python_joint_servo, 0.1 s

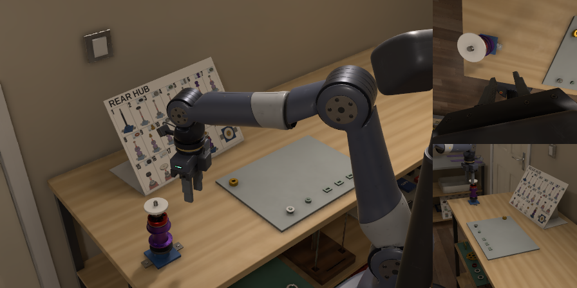R joints -30 27 71 0 81 1, 465 238 195, 0 0 -100, 48 -87 0, 38. Torso joints 426. Base. Camera -348 741 938, 69 -49 -54, -60 -80 -4
arm.servo_j([-0.528, 0.477, 1.242, 0.006, 1.420, 0.021])
arm.gripper.move(0.038)
torso.move(0.426)
base.move(0.000, 0.000, 0.000)

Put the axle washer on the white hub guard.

arm.servo_j([-0.453, 0.423, 1.376, 0.001, 1.349, 0.051])
